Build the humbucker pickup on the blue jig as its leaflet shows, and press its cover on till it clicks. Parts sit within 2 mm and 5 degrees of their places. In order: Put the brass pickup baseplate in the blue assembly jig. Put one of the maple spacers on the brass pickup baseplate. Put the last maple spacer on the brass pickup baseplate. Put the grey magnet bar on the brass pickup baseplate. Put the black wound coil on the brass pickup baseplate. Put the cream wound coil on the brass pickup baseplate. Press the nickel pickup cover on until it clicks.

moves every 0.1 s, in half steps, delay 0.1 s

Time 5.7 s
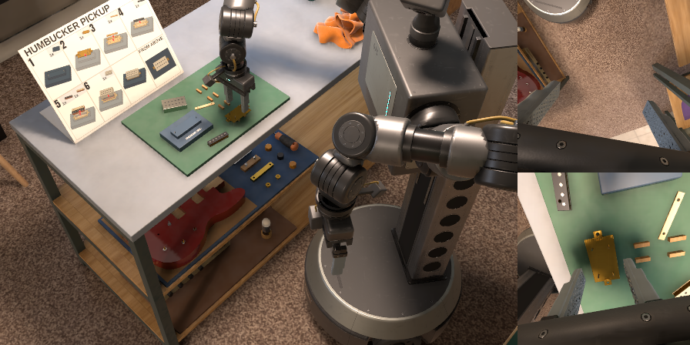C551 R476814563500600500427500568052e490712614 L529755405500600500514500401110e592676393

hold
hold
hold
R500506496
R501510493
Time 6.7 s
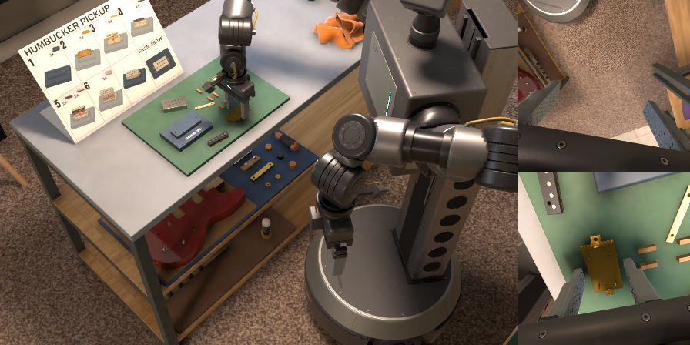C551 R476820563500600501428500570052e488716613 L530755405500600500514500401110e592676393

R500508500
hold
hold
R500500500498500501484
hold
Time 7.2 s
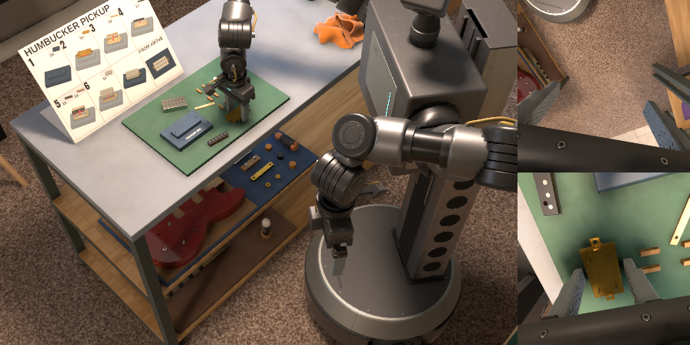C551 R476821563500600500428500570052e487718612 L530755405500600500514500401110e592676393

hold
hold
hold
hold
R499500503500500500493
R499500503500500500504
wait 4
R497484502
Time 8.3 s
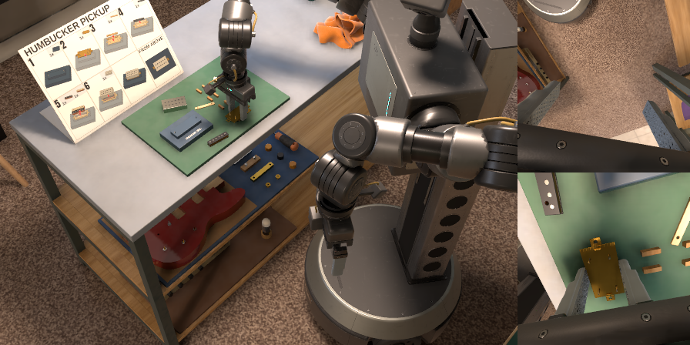C551 R477821562500600499428500570040e488718613 L530755405500600500514500401110e592676393

R490466499
R465448487
R441446473
R412462457e493482438
R388484448e483500416
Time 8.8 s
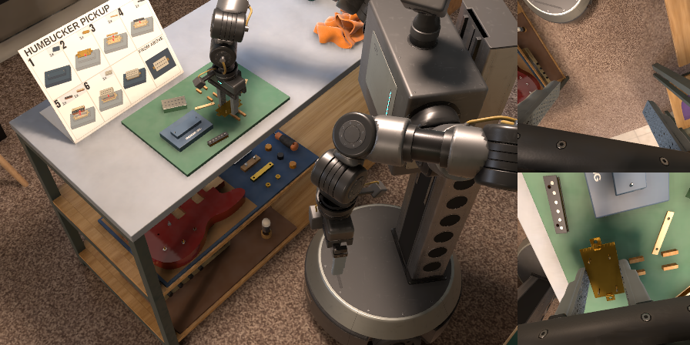C551 R468812559500600499428500570040e489713611 L530755405500600500514500401110e592676393

R379498444
R383500446
R409504459e481540421
R434506473
R467512486
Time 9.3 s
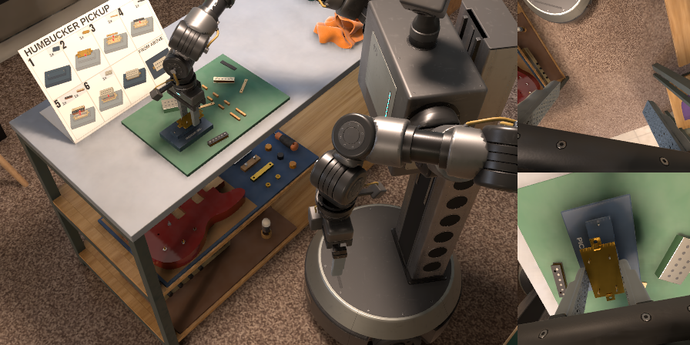C551 R442811547501600500428501570040e484717589 L529755405500600500514500401110e592676393

R486514496
hold
R500504500
hold
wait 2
R504500503
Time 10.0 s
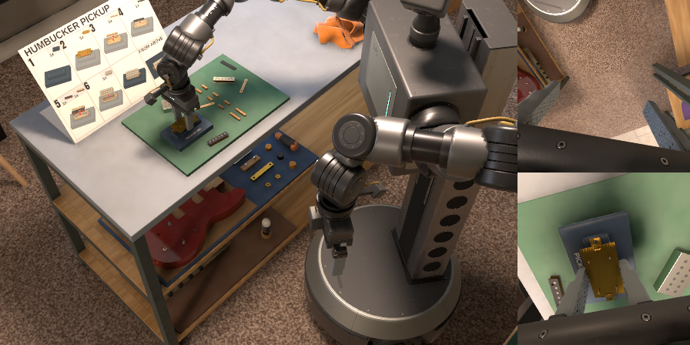C551 R439813546500600500428500570040e483721585 L530755405500600500514500401110e592676393

R506502503
R504504503
R502508499
R500510500
R500510500
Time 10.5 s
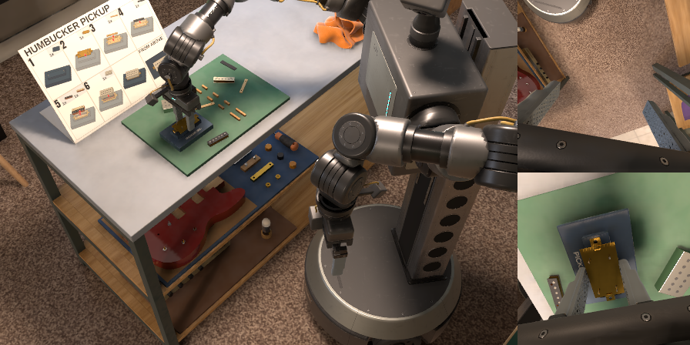C551 R440815546500600500428500570040e483721585 L530755405500600500514500401110e592676393

R500508500
R500506500
hold
hold
R500502500500500500510
R500502500500500500508
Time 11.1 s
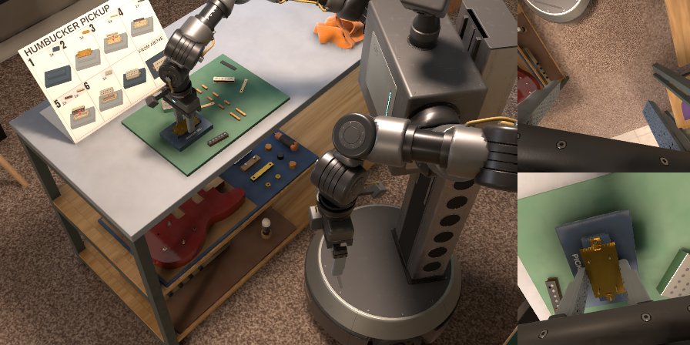C551 R440816546500600500428500570040e483723585 L530755405500600500514500401110e592676393

hold
hold
R503498501
R503486501
R501472502
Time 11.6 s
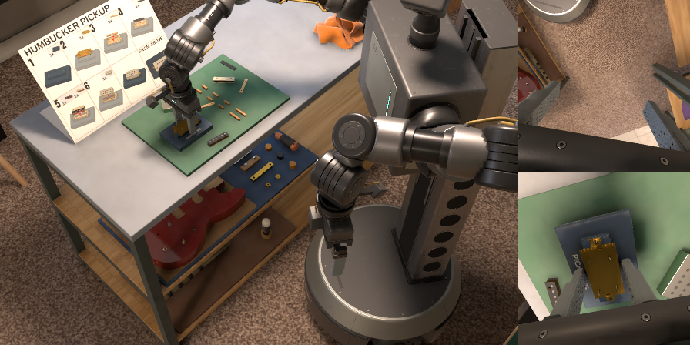C551 R440816546500600500428500570048e483723585 L530755405500600500514500401110e592676393

R501460502
R506460506500498500500
R521474525500492500500
R538490548502486499474
R560500574502480499500
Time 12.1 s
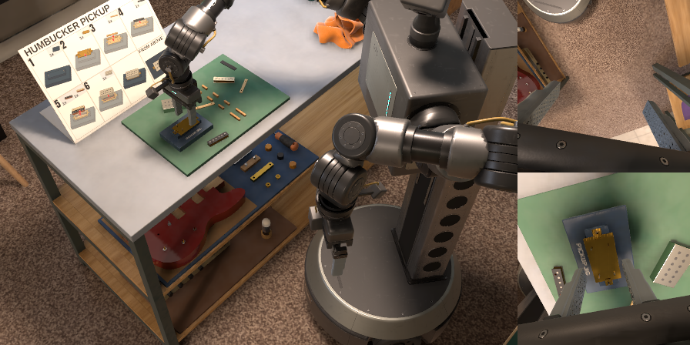C551 R441808548499600500427500568048e484717589 L530755405500600500514500401110e592676393

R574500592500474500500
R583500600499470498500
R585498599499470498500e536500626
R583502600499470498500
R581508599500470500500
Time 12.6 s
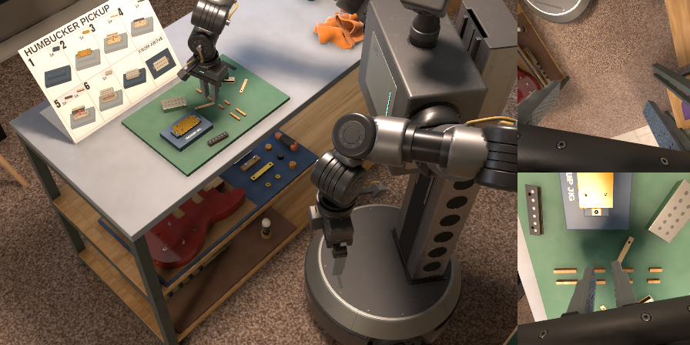C551 R457808567500600500415500552022e490713616 L530755405500600500514500401110e592676393

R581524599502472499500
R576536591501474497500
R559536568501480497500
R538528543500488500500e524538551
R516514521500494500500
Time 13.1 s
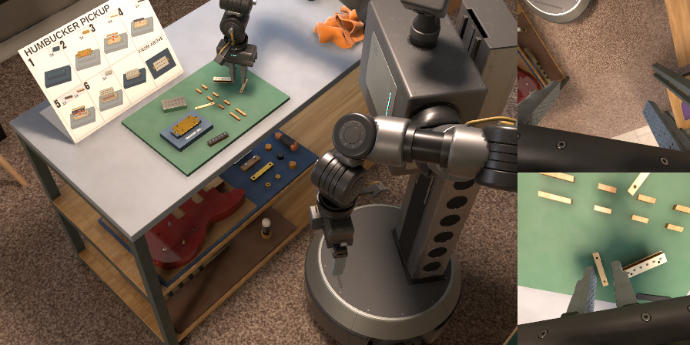C551 R478814592500600500404500529022e502718641 L530755405500600500514500401110e592676393

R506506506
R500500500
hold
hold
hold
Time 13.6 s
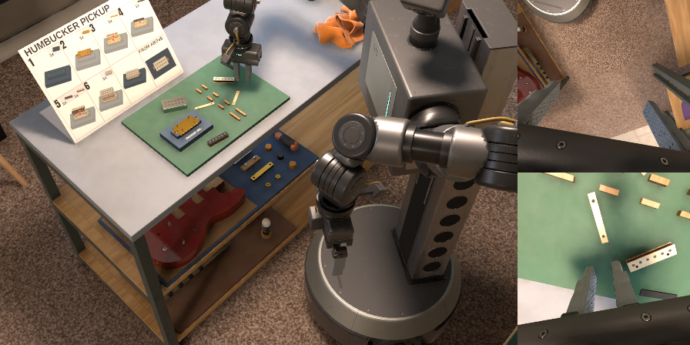C551 R480816594500600500404500527022e503721645 L530755405500600500514500401110e592676393

R493500483500498500500
R484500463
R476500440500494500500
R473500431502494499500
R479500445500494500500
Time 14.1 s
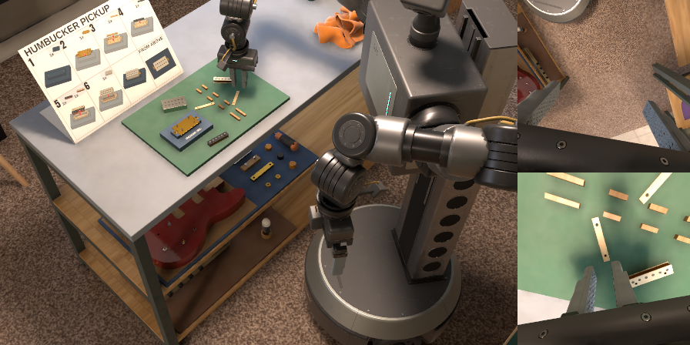C551 R477816586500600500403500524022e499721639 L530755405500600500514500401110e592676393

R489500472
R498500492
hold
R500500500500500500500
hold
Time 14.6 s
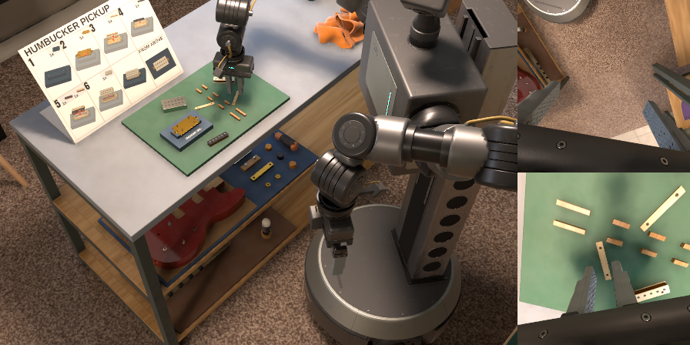C551 R475816581500600500403500522022e495720632 L530755405500600500514500401110e592676393

hold
hold
hold
R500514500
R500530500
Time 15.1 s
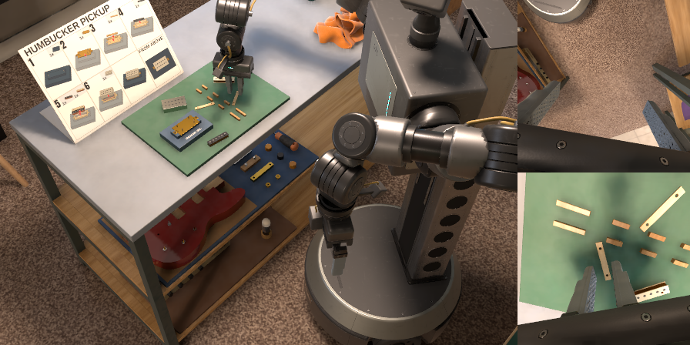C551 R474816581500600500403500522022e495720632 L530755405500600500514500401110e592676393

R500534500
R498524501
R500514500
R500506500
hold
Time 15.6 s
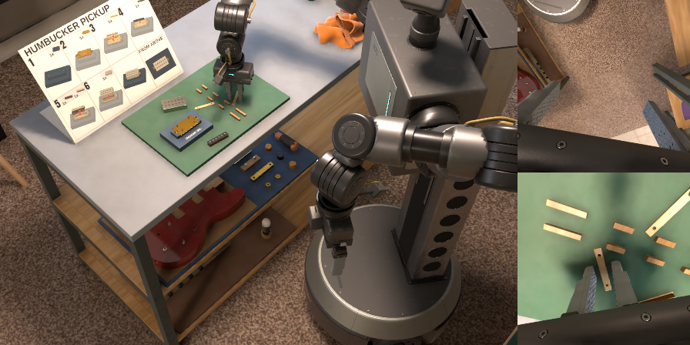C551 R474822580500600500403500522022e493725631 L530755405500600500514500401110e592676393

hold
R501502502500500500486
hold
hold
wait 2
R500502500500500500497
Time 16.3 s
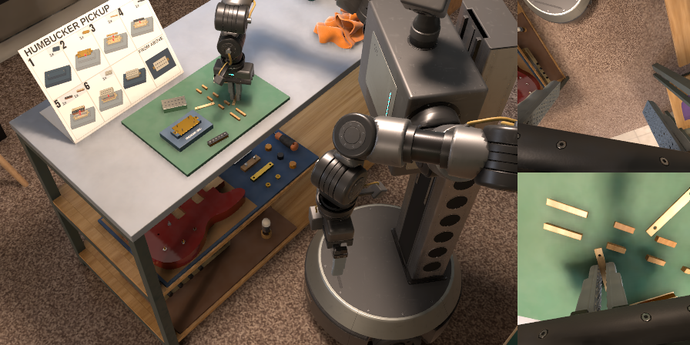C551 R474823581500600500403500522008e493725631 L530755405500600500514500401110e592676393

hold
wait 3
R499486498
R494470494500502500500
R480444477500510500500e501460481
R463430459500518500500e493450456
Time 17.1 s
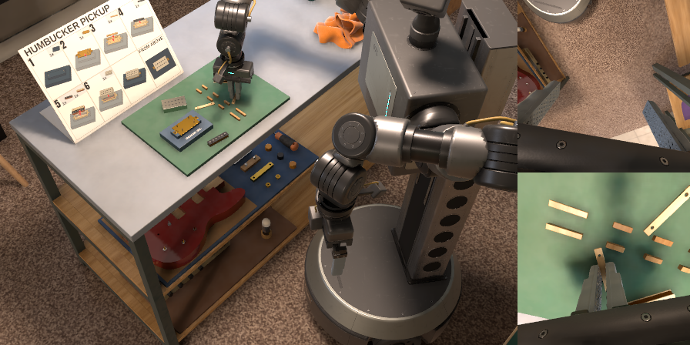C551 R474820580500600500403500523008e494723631 L529755405500600500514500401110e592676393

R442440434500528500500
R425464416500536500500
R418486406500540500500
R415496405500540500500
R420502410500538500500
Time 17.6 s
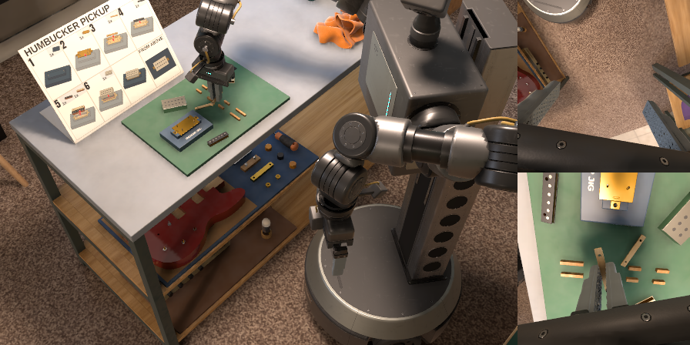C551 R459808563500600500411500546008e488716613 L530755405500600500514500401110e592676393

R424502414501536502500
R441504432501530502500
R459508454499520503500
R479512479499510503500
R493512495
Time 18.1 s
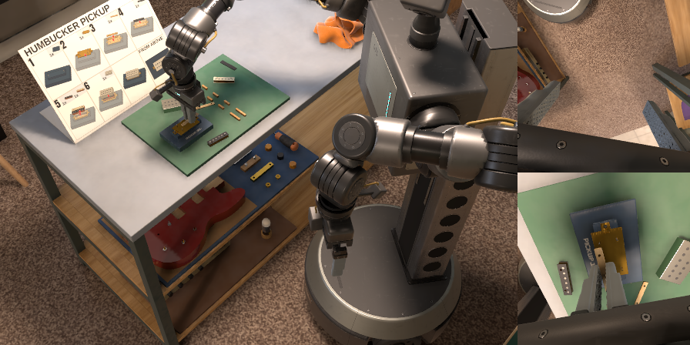C551 R443809545501600500427500569008e483721588 L530755405500600500514500401110e592676393

hold
hold
hold
R499500498
R500502500
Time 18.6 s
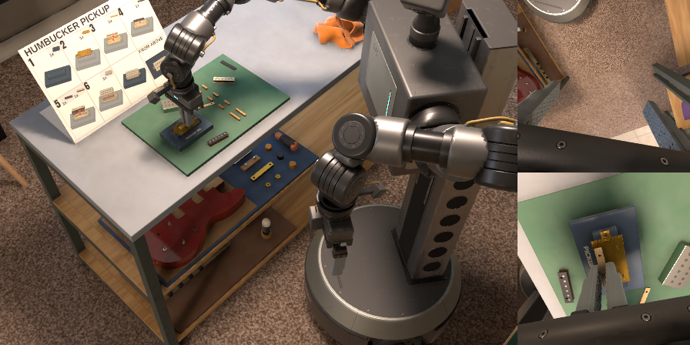C551 R442811544500600500428500570008e483723587 L530755405500600500514500401110e592676393

R501504502
R501508502
R500510500
R500512500
R500510500
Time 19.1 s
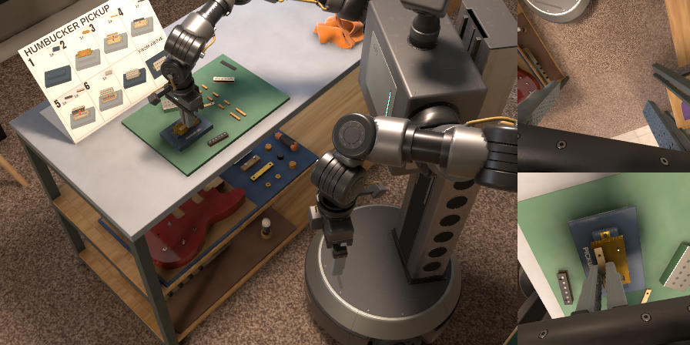C551 R442812544500600500428500570008e482724587 L530755405500600500514500401110e592676393

R500510500
R500510500
R500508500
hold
hold
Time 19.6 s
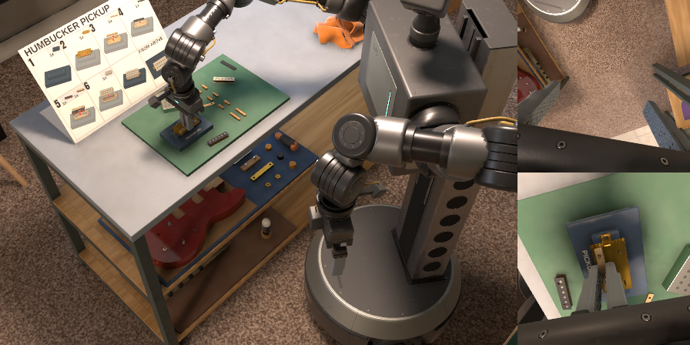C551 R442815544500600500428500570008e482725587 L530755405500600500514500401110e592676393

R500502500499500498506
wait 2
R501502502
R501500502
R501488502
R501476502500502500500
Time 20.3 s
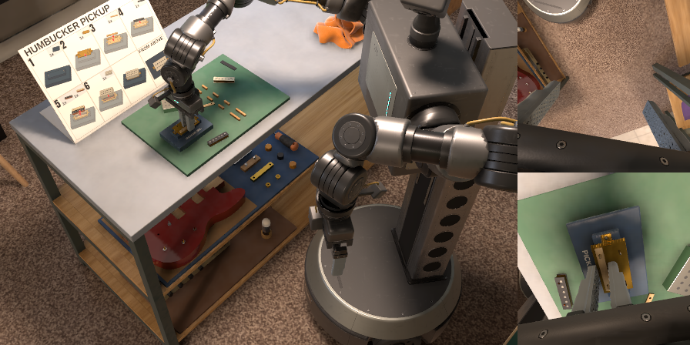C551 R442814544500600500428500570014e482725587 L530755405500600500514500401110e592676393

R503470510500504500500
R508476523500510500500
R517486555500522500500
R526496588500536500508
R533500612500544500500e518494614
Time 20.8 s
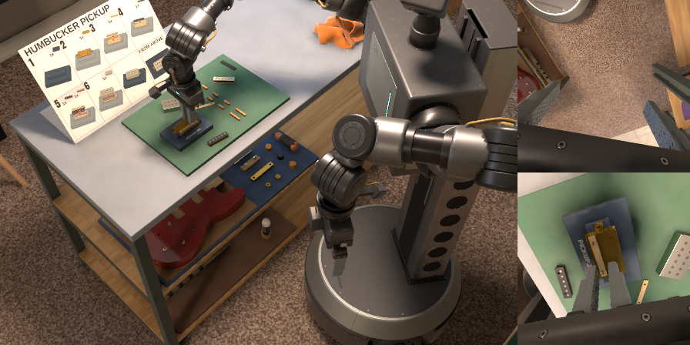C551 R443809549500600500434500575014e483722593 L530755405500600500514500401110e592676393

R534504614500544500500e525490610
R527516586500534500500e522490577
R519530554500522500500
R508532523502510499500
R501528506
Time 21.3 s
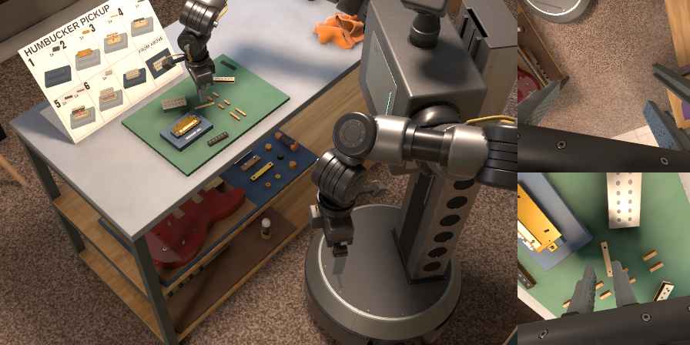C551 R450812572499600500461500592022e488721616 L530755406500600500514500401110e592676393

R498516501500502500500
hold
R501500502
hold
hold
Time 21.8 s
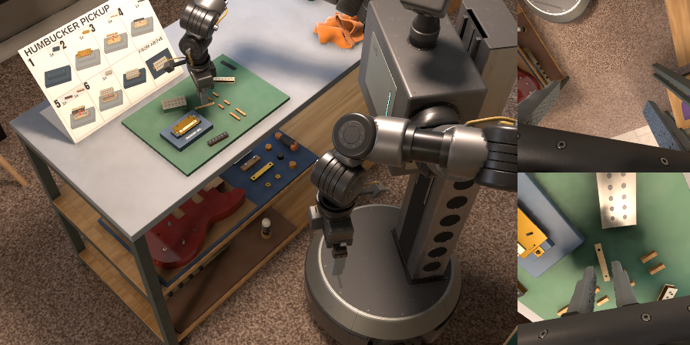C551 R451816573500600500463500593022e487723616 L530755405500600500514500401110e592676393

R502514499
R503528498
R503530498
R500524500
R500514500
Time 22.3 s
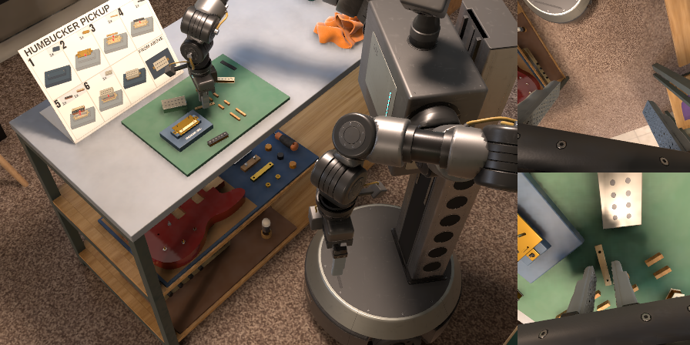C551 R451820572500600500463500593022e487726616 L530755405500600500514500401110e592676394

R500508500
hold
hold
R500500500500498500486
hold
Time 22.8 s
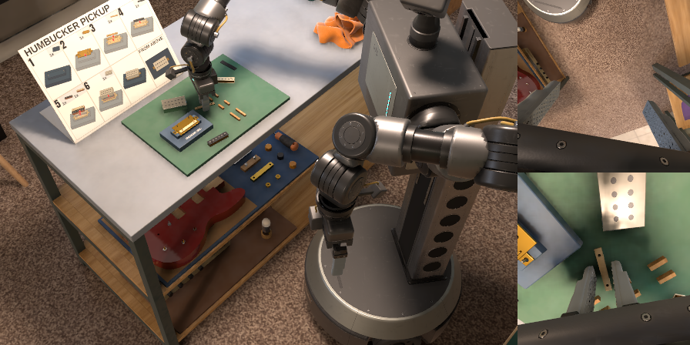C551 R451822573500600500463500593022e486728616 L530755405500600500514500401110e592676394

hold
hold
R500500500500500500497
hold
hold
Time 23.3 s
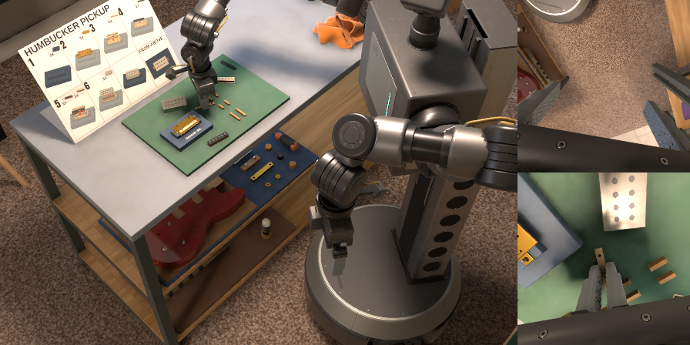C551 R451822572500600500462500592008e486728616 L530755405500600500514500401110e592676394

hold
R499482498
R495464491500496500500
R484440468500486500500
R470430441500472500500
R453442412500458500500
R445470398500452500500
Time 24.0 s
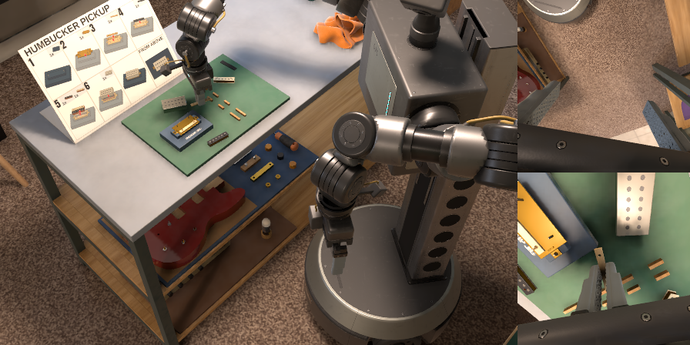C551 R448812567500600500453500588008e486721610 L530755406500600500514500401110e592676394

R452494410500458500500
R465506437500470500500
R481510470500484500500
R492512490
hold
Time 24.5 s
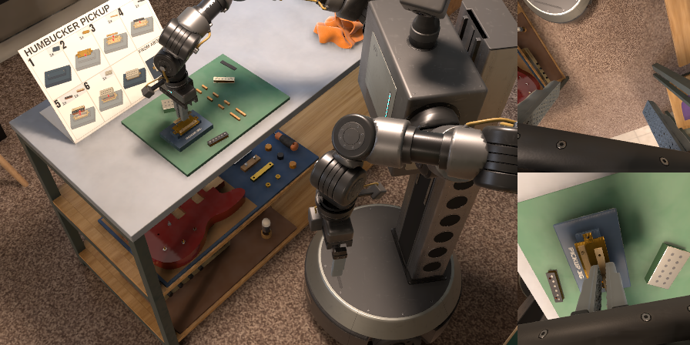C551 R438809548501600500429500571008e483721586 L529755405500600500514500401110e592676394

hold
R501500497
L502500499
hold
R501500502
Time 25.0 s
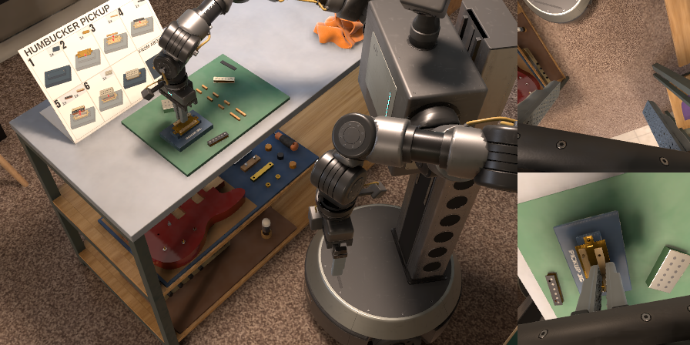C551 R438811548500600500429500570008e483722586 L530755405500600500514500401110e592676393

R500502504 L498500501
R499506503 L498500501
R501510502
R500512500
R500512500
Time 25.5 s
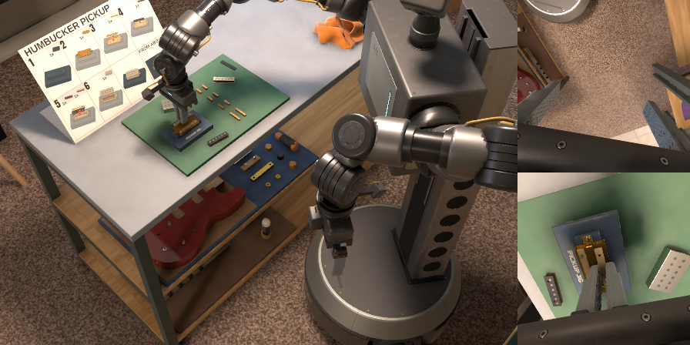C551 R438812548500600500429500570008e483723586 L529755405500600500514500401110e592676393

R500512500
R501512502
R501508502
hold
R500502500
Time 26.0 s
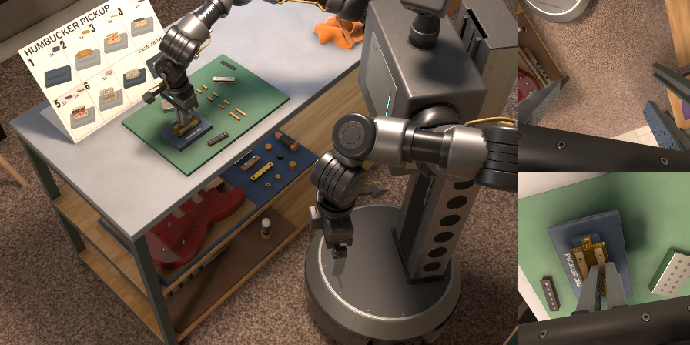C551 R438814548500600500429500570008e482724587 L529755405500600500514500401110e592676393

hold
hold
R500502500500498500506
hold
hold
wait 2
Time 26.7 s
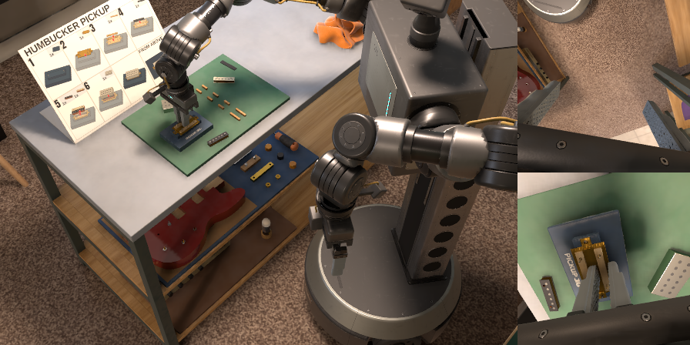C551 R438814548500600500428500570014e482724587 L530755405500600500514500401110e592676393

hold
R500494500
R500480500
R501472506500504500500
R507474517500510500500
R519482542500526500500e507480549
R531492576500546500500
